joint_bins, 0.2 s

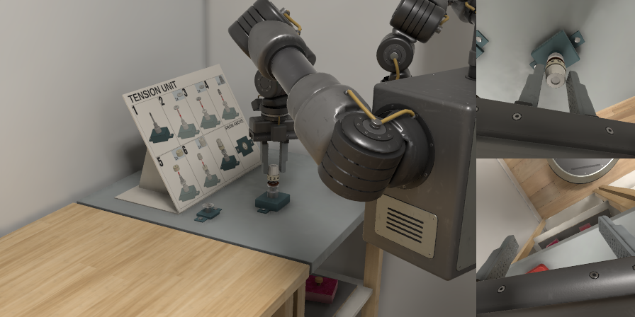R joints 125 16 -93 139 -69 35 -148, 306 -125 191, -10 -10 -99, -10 99 -9, 110. L joints 113 -11 -127 68 -59 36 -32, 583 -9 96, 0 0 -100, -41 -91 0, 32. Torso joints 685. Camera -559 951 637, 76 -57 -33, -60 -80 1

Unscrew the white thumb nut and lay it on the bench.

128 128 128 128 128 128 128 255 129 128 126 129 130 129 43 73 128
